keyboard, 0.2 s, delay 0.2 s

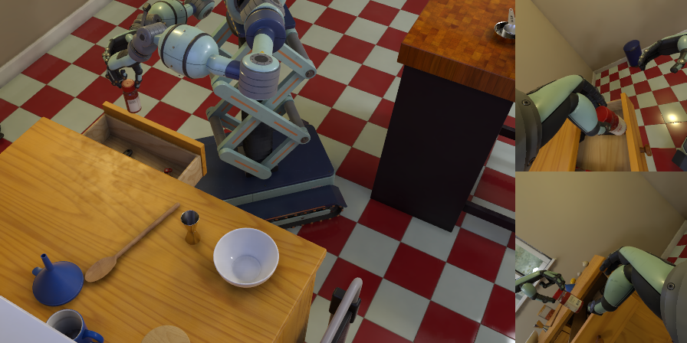R -415 1160 1429, 27 1 -96, -96 -3 -27, 71, tips 15 5 124, 21 91 125, 4 90 125, -12 90 121. L -366 1097 1240, 0 100 1, 99 1 -16, 31, tips 14 -20 124, 24 -65 126, 7 -68 125, -10 -43 55. Camera 2081, 0 77 64, 100 0 0

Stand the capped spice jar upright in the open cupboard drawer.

R> z3 L> d6 f24 s29 q2 x15 thumb 1 0 0
